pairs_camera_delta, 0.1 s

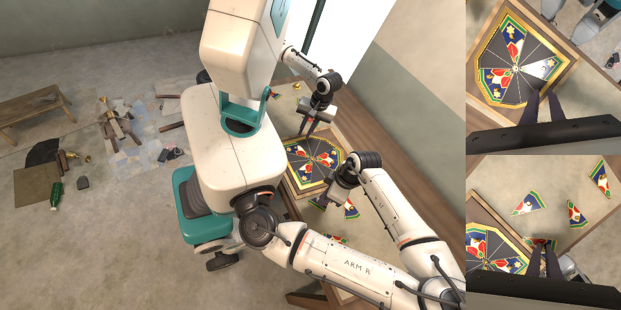R 314 157 747, -3 53 85, -55 70 -46, 11. L 301 -92 902, -2 53 85, -90 -38 21, 22. Base. Camera 795, 3 -52 -85

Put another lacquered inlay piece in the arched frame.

R: position x=+10 y=-41 z=+24 rotation rx=+1.1 ry=-10.2 rz=-16.6 grip=-11 | L: position x=+31 y=-37 z=+24 rotation rx=+0.5 ry=-0.5 rz=-0.8 grip=+14 | base forward=+0 left=+0 turn_left=+0.0
